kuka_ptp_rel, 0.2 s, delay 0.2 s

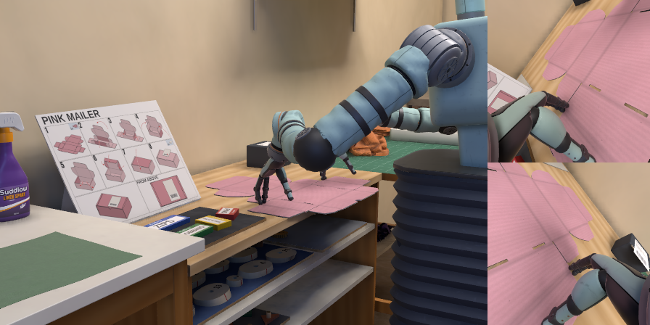R joints 29 42 -31 107 65 -98 65, 460 -214 784, -25 -4 -97, 96 14 -25, 81, tips 13 -10 103, 17 88 104, 4 86 106. L joints 40 41 -45 105 65 -95 73, 469 155 785, -24 5 -97, -95 19 25, 81, tips 12 10 103, 18 -88 105, 4 -88 106. Torso joints 240. Base. Camera -341 1596 1196, 52 -83 -19, -85 -53 0

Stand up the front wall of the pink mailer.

R: PTP_REL {A1 -0.24, A2 0.14, A3 0.06, A4 0.21, A5 -0.37, A6 0.57, A7 -0.59}
R: SET_middle({middle_x -0.5, middle_y 1.5, middle_z -0.2})
L: PTP_REL {A1 -0.03, A2 -0.12, A3 -0.06, A4 0.09, A5 -0.09, A6 -0.06, A7 0.24}
